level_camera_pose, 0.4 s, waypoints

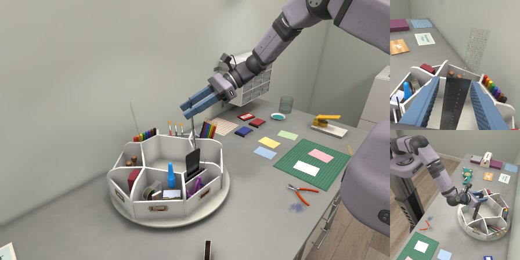R -35 359 748, -84 50 -21, -24 -1 97, 52. Camera 666, -1 50 87, 100 1 0
R491590437416550479476499597052

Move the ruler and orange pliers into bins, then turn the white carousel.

R509584438419556483480502598057
